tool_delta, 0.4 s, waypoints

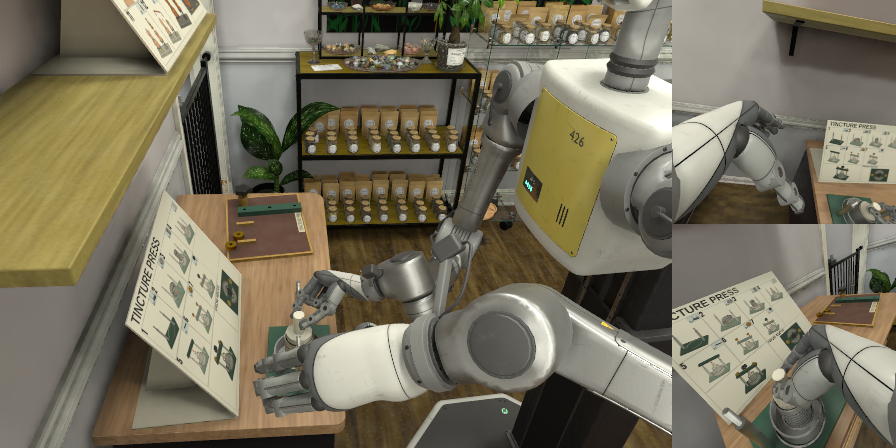R -54 706 722, -66 62 -41, -53 0 85, 7, tips 16 34 134, 17 66 135, 7 49 67, -11 47 60. L -9 436 382, -26 74 62, 92 0 38, 104, tips 9 10 133, 25 -112 135, 6 -113 135, -11 -113 131. Base. Camera 1600, 1 56 83, 100 -2 0

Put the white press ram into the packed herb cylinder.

R492500507500500500493t502520493i503481493m500500500r500499500 L500500500t500500500m500500500
